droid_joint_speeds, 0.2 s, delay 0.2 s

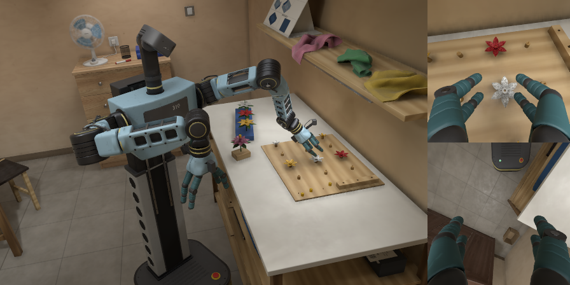R joints 111 33 -95 86 -73 98 143, 504 -139 327, 0 0 -100, 0 100 0, 112, tips 19 -66 131, 19 66 131, -19 66 131, -19 -66 131. L joints 116 22 135 111 -29 -38 -39, 349 627 80, 41 49 -77, 76 -64 0, 54, tips 19 35 131, 19 -35 131, -19 -35 131, -19 35 131. Torso joints 726. Base. Camera 1199 -626 956, -69 53 -48, 64 76 -8

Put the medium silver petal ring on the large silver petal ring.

[0.00, 0.00, 0.00, -0.01, 0.00, 0.00, 0.00, 0.00, 0.000, 0.000, 0.000, 0.000, 0.000, 0.000, 0.000, 0.000, 0.000, 0.000, 0.000, 0.000, 0.00, 0.00, 0.00, 0.00, 0.00, 0.00, 0.00, 0.52, 0.000, 0.000, 0.000, 0.000, 0.000, 0.000, 0.000, 0.000, 0.000, 0.000, 0.000, 0.000, 0.000, 0.000, 0.000, 0.00]
